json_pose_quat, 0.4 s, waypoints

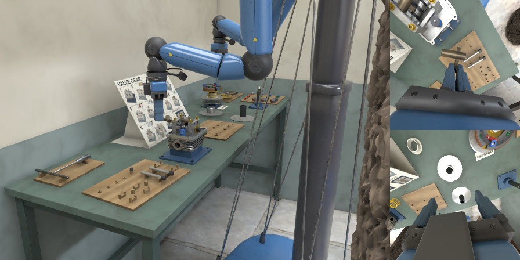R 562 -393 265, 0 0 -100, 0 -100 0, 94. L 333 328 185, 0 0 -100, -74 67 0, 9. Base. Camera -435 1143 484, 58 -76 -30, -80 -60 0
{"right": {"position": [0.562, -0.393, 0.265], "rotation": [0.000, 1.000, 0.000, 0.000], "gripper": 0.094}, "left": {"position": [0.333, 0.328, 0.185], "rotation": [0.000, 0.407, -0.913, -0.002], "gripper": 0.009}, "base": [0.000, 0.000, 0.000]}

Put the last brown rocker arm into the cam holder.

{"left": {"position": [0.324, 0.251, 0.188], "rotation": [0.000, 0.679, -0.734, 0.000], "gripper": 0.000}}
